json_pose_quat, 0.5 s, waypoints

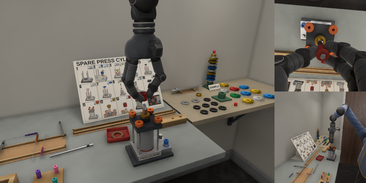R 521 92 1028, 1 0 -100, 3 100 0, 12, tips 0 -17 176, 15 18 177, -15 18 178. Base. Camera 56 308 1234, 86 -36 -36, -39 -92 -2
{"arm": {"position": [0.521, 0.092, 1.028], "rotation": [0.004, 0.016, 1.000, 0.001], "gripper": 0.012, "thumb": [0.000, -0.017, 0.176], "index": [0.015, 0.018, 0.177], "middle": [-0.015, 0.018, 0.178]}, "base": [0.000, 0.000, 0.000]}

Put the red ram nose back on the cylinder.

{"arm": {"position": [0.520, 0.090, 1.021], "rotation": [0.000, 0.016, 1.000, -0.002], "gripper": 0.000, "thumb": [0.000, 0.011, 0.161], "index": [0.015, -0.005, 0.167], "middle": [-0.015, -0.006, 0.167]}}
